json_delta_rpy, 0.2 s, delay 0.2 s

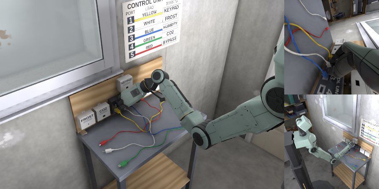R 700 299 74, 61 24 -76, -36 93 1, 10, tips 20 36 149, 21 78 150, 8 53 84, -13 49 77. Base. Camera -260 513 834, 78 -25 -58, -32 -95 -1

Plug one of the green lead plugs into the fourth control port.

{"arm": {"position": {"x": -16.5, "y": -26.5, "z": 24.9}, "rotation": {"roll": -0.2, "pitch": 0.1, "yaw": -2.5}, "grip": 0.10, "middle": {"middle_x": -0.1, "middle_y": -0.1, "middle_z": 1.1}, "ring": {"ring_x": 0.0, "ring_y": -0.2, "ring_z": 1.2}}}
